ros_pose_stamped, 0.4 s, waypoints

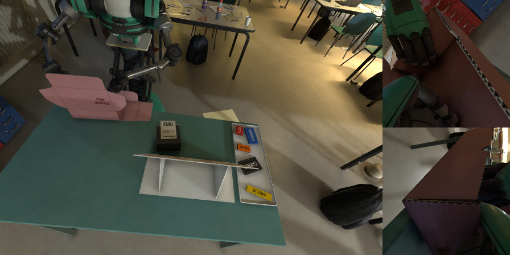R 578 -138 804, 64 3 -77, -11 99 -5, 6, tips 15 37 123, 21 58 124, 4 58 124, -12 57 121, -27 57 109. L 564 21 799, 26 2 -97, -13 99 -1, 0, tips 13 -42 124, 22 -50 126, 4 -50 125, -13 -51 121, -28 -53 109. Base. Camera 1219 448 1557, -62 6 -78, -7 99 13
right_pose: {position: {x: 0.5775, y: -0.1384, z: 0.8038}, orientation: {x: -0.058, y: 0.938, z: -0.004, w: 0.340}}
right_gripper: {position: 0.0058}
right_thumb: {thumb_x: 0.0147, thumb_y: 0.0371, thumb_z: 0.1233}
right_index: {index_x: 0.0210, index_y: 0.0577, index_z: 0.1243}
right_middle: {middle_x: 0.0040, middle_y: 0.0581, middle_z: 0.1244}
right_ring: {ring_x: -0.0124, ring_y: 0.0572, ring_z: 0.1215}
right_little: {little_x: -0.0271, little_y: 0.0569, little_z: 0.1092}
left_pose: {position: {x: 0.5640, y: 0.0208, z: 0.7988}, orientation: {x: -0.067, y: 0.989, z: 0.002, w: 0.131}}
left_gripper: {position: 0.0000}
left_thumb: {thumb_x: 0.0130, thumb_y: -0.0419, thumb_z: 0.1236}
left_index: {index_x: 0.0215, index_y: -0.0504, index_z: 0.1256}
left_middle: {middle_x: 0.0041, middle_y: -0.0504, middle_z: 0.1254}
left_ring: {ring_x: -0.0129, ring_y: -0.0508, ring_z: 0.1215}
left_little: {little_x: -0.0278, little_y: -0.0533, little_z: 0.1094}
base: {forward: 0.0000, left: 0.0000, turn_left: 0.000}

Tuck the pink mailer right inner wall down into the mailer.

right_pose: {position: {x: 0.5784, y: -0.1364, z: 0.7826}, orientation: {x: -0.060, y: 0.937, z: -0.005, w: 0.343}}
right_gripper: {position: 0.0000}
right_thumb: {thumb_x: 0.0154, thumb_y: 0.0377, thumb_z: 0.1234}
right_index: {index_x: 0.0210, index_y: 0.0567, index_z: 0.1243}
right_middle: {middle_x: 0.0044, middle_y: 0.0569, middle_z: 0.1240}
right_ring: {ring_x: -0.0124, ring_y: 0.0572, ring_z: 0.1205}
right_little: {little_x: -0.0272, little_y: 0.0569, little_z: 0.1092}
left_pose: {position: {x: 0.5645, y: 0.0252, z: 0.7886}, orientation: {x: -0.065, y: 0.990, z: 0.009, w: 0.127}}
left_thumb: {thumb_x: 0.0131, thumb_y: -0.0449, thumb_z: 0.1226}
left_index: {index_x: 0.0215, index_y: -0.0480, index_z: 0.1247}
left_middle: {middle_x: 0.0038, middle_y: -0.0496, middle_z: 0.1253}
left_ring: {ring_x: -0.0130, ring_y: -0.0507, ring_z: 0.1215}
base: {forward: 0.0000, left: 0.0001, turn_left: 0.000}
